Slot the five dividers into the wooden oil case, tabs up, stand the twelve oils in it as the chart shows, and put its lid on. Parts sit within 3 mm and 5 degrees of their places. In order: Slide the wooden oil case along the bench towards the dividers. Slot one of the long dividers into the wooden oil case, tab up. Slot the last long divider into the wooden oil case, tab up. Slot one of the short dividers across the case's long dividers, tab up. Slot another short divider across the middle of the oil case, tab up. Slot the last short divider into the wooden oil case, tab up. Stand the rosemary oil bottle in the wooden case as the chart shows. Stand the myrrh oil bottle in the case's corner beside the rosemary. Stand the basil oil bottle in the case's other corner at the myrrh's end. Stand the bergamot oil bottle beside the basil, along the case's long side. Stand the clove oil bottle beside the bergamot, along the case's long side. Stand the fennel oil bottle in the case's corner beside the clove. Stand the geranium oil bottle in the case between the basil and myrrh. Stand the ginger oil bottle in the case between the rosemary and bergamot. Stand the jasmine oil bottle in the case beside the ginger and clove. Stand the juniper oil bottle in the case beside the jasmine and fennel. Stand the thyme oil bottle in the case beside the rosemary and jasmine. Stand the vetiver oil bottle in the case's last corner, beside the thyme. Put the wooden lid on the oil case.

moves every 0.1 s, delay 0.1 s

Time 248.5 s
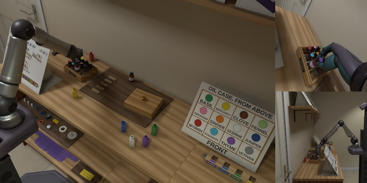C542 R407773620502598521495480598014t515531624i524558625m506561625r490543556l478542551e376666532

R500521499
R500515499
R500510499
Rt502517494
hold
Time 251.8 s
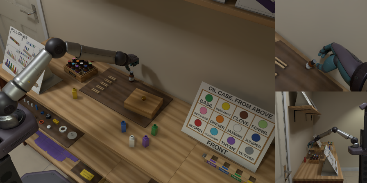C542 R496770603512597523544474586028t515525624i524568625m506568625r490540566l478539559e407690534

hold
hold
R499500499
hold
hold
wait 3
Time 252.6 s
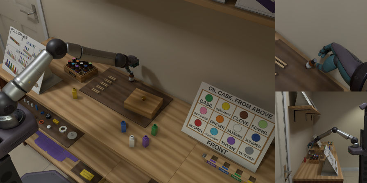C542 R496771603512597523544474586028t515525624i524568625m506568625r490540566l478539559e407690534

R498499500
hold
hold
R499499499
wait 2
R502505505
R504511510
R504521510
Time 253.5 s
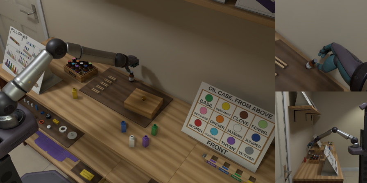C542 R496772604512596523544474586028t515525624i524568625m506568625r490540566l478539559e408692535

R502527506
R500525502
R500519500500500500500
R499511500
hold
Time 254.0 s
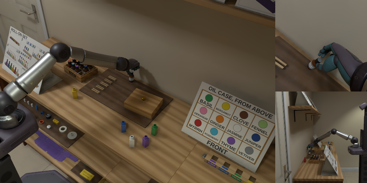C542 R497781606512597523544474586028t515525624i524568625m506568625r490540566l478539559e410698536

R499501499
hold
hold
Rt500505500i500495500m500495500
hold
Rt500505500i500495500m500495500
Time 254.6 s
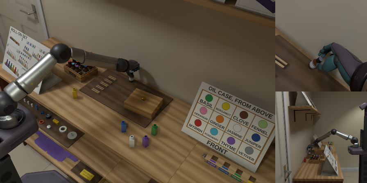C542 R497782606512597523544474586023t515528624i524566625m506566625r490540566l478539559e410698536

Rt500504500i500495500m500495500
Rt500499500i500495500m500495500
Rt500501500i499499500m500499500
Rt501509498i499498499m500498499r500500499
Rt502517495i499496498m500496497r500500497l501501498
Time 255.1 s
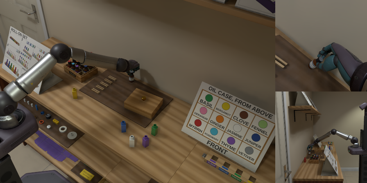C542 R497782606512597523544474586018t515528625i524561626m506561626r490540566l478539559e410698536

Rt502519494i499493498m500493497
Ri499492497r500500497l501501497
R499493499i498491497m499492497r500500497
R499482499t501516495r500500497l500500498
R492471500500499500500r500500497l500500498
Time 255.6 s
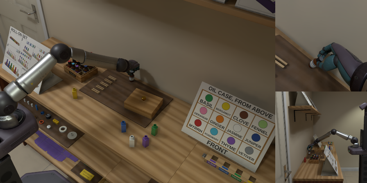C542 R497781606512597523545474586014t515532624i524561625m506561625r490540562l479540556e410698536

R477463501500496500500
R460464502500493500500r500501497l500501498
R445470502500490500500e473457491
R436477503500489500500r500501498l500501498e472458489
R432481504500488500500e472461488
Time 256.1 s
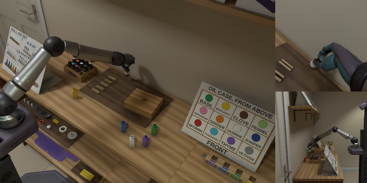C542 R484769608511597524538474589014t515532624i523561625m505561625r490541558l478541553e401683534

R430483504500487500500r500501498l500501498
R430484504500487501500
R429484503500487501500
R430484503500487501500
R430483503499487500500
